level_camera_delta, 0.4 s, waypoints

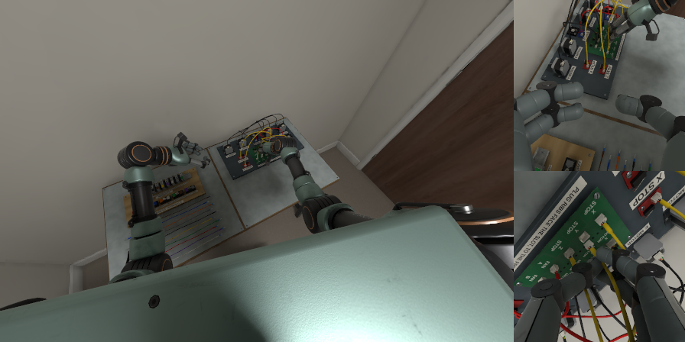R 34 736 558, -35 80 49, -89 -45 10, 0, tips 0 -5 146, 12 5 149, -12 2 147. L -206 544 395, 55 67 51, 68 0 -73, 29, tips 0 24 129, 12 -23 130, -12 -23 130. Base. Camera 812, 0 86 51, 100 0 0

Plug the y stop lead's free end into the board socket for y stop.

R500503503496494502501t500508497i500490496m500493497 L500500500500500500499t500501501i500500500m500500500 B500500500
